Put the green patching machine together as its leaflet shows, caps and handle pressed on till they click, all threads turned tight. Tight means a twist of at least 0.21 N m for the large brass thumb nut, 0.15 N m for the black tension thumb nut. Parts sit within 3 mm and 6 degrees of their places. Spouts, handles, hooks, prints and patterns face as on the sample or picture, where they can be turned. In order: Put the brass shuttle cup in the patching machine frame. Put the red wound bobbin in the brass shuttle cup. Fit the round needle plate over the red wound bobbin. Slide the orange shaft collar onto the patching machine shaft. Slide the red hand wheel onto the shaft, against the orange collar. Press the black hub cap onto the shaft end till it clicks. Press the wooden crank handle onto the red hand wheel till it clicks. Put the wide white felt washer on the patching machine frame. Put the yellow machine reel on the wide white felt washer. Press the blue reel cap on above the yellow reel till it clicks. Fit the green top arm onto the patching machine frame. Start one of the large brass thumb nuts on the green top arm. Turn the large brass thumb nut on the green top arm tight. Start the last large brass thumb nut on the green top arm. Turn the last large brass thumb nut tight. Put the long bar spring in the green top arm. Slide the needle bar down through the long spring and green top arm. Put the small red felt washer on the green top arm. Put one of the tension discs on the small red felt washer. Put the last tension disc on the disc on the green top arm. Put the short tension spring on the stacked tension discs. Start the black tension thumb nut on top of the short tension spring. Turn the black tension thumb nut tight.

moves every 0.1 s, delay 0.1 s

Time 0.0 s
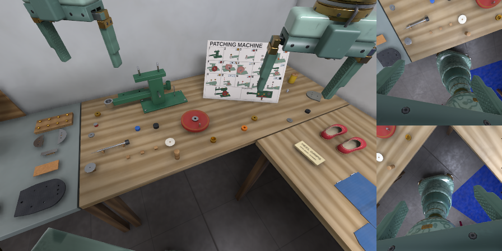C549 R551549317500600501598500482110e608504273 L450543333501600501598499481110e392508294 E512549

hold
L500500499
R498500500500501501500
R496500500500502504500
R493501500500503507500e504503498
R491501500499504509500e505502497
R488500500499506512500e506504497
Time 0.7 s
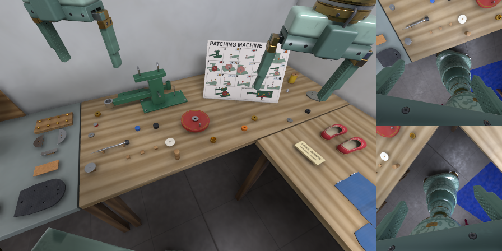C549 R548550318491600500597508478110e610505272 L450543333501600501598499481110e392508294 E512549

R484500501498508515500e507506497
R480499501497509517500e507508498
R476495501497511519500e507508498 L500499500
R471491501495514522500e508508497
R466487501493516525500e507507497
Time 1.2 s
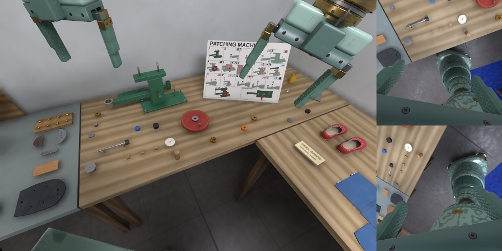C549 R537548318460592498584536459110e613509271 L450543333501600501598499481110e392508294 E512549

R463482503490518527500e506507498
R462477504487521529500e506511500
R462470506483523531500e506511500
R465464509479525533500e506510499
R470459515475527535500e506511499
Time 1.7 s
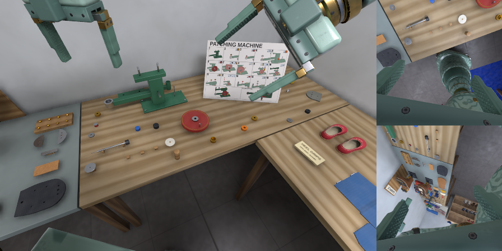C549 R517535321419559502535551421110e615513271 L450543333501600501598499481110e392508294 E512549

R478456521471528536500e506511499
R487456528467529537500e506512499
R498457535463529539500e505510499
R509463542459530540500e506511498
R521472548457530540500
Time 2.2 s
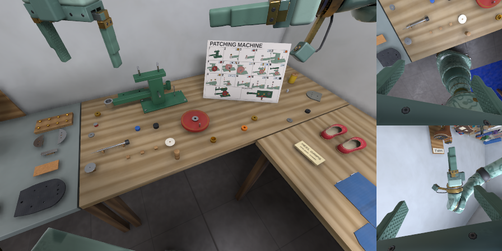C549 R512513337405507530469491405110e618517271 L450543333501600501598499481110e392508294 E512549

R531484550455530540500
R539497551453530540500
R546513547452531540500
R550527541452531539500
R550538531453531538500
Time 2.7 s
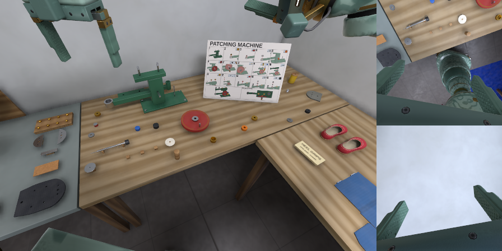C549 R533514362437497578473407474110e621523270 L450543333501600501598499481110e392508294 E512549

R549547519454531538500
R548553505455532537500
R549554493458533534500
R551553481460534532500
R555551471463535530500
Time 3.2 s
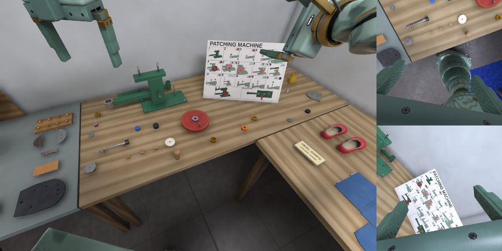C549 R559541364478540589543422546110e624527266 L450543333501600501598499481110e392508294 E512549

R557548462466536527500e515503478
R556543455469536523500e516506475
R552538450471535521500e515506474
R545533448474532518500e514505473
R538528448476530515500e513505473
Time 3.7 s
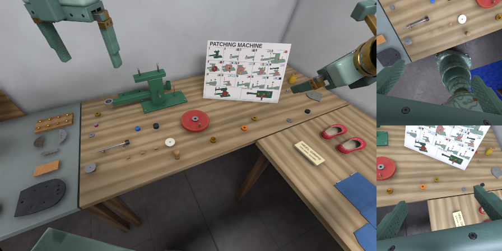C549 R587563342501579561592476530110e633530252 L450543333501600501598499481110e392508295 E512549

R530522450479527512500e509505478
R524517453481524510500e508504479
R520514457484520508500e507503480
R516511462486517506500e505503483
R512508468488514505500e504503486
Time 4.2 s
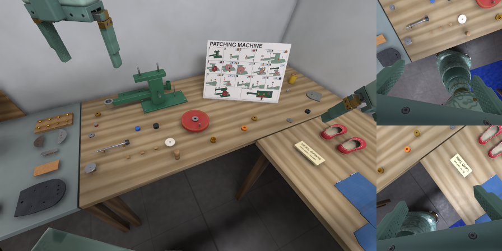C549 R600573319505595532600497494110e637532241 L450543333501600501598499481110e392508295 E512549

R509505475490511504500e503502489
R506503481493508503500e502502492
R504502487496505501500
R502501493498503500500
R500500498499501500500
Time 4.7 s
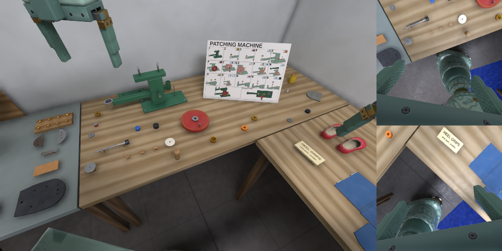C549 R603574310504598521598500481110e638533236 L450543333501600501598499481110e392508294 E512549

hold
hold
hold
R500499499 L496508501501500500500
L492518504502500500500
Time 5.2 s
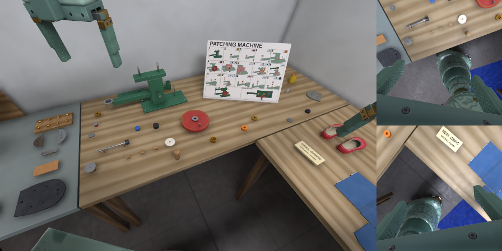C549 R603574310504598521598500481110e638533237 L450544333501600501598499481110e391509294 E512549

L487528507505500499500
L484535510507500498500
L482540511509500498500
L482542511509500499500
L484538510508500499500
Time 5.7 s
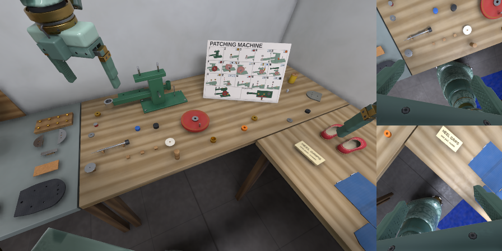C549 R603574310504598521598500481110e638533237 L441563339503599513598500481110e382524291 E512549

L487530508507500499500
L490523506505500499500
L492516504
L496508502
hold
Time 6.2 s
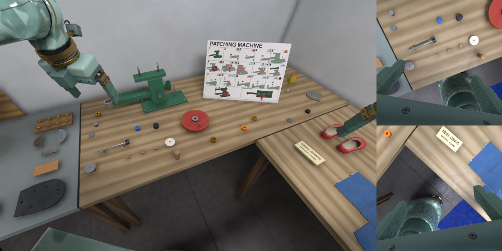C549 R603574310504598521598500481110e638533237 L436574342504598520598500481110e378531287 E512549

L500500499
hold
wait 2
B501500501
B503499503
B506497507
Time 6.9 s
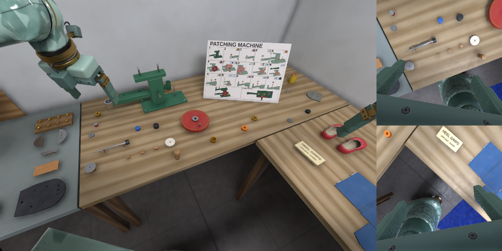C549 R603574310504598521598500481110e638533237 L436574342504598520598500482110e378531287 E512549

B509496511
B512495515
B514494519
B517493522
B520491525
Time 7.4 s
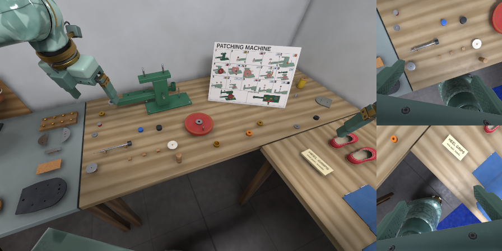C549 R603574310504598521598500481110e638533237 L436574342504598520598500482110e378531287 E512549

B523490528
B525490531
B527489533
B528489535
B529488536
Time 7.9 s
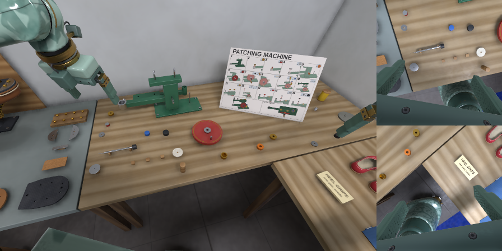C549 R603574310504598521598500481110e638533237 L436574342504598520598500482110e378531287 E512549

B531488538
B532487539
B532487540
B532487540
B532487540
